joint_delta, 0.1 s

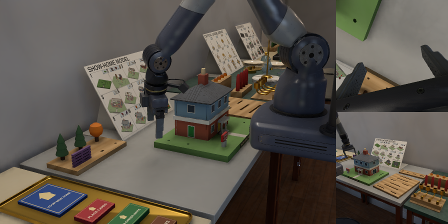R joints -28 46 97 -21 36 2, 461 164 117, 15 -16 -98, -67 71 -22, 95. Torso joints 591. Base. Camera -77 1117 509, 44 -85 -30, -89 -45 -1

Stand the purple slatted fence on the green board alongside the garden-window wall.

R491532426516504608500 B500500500
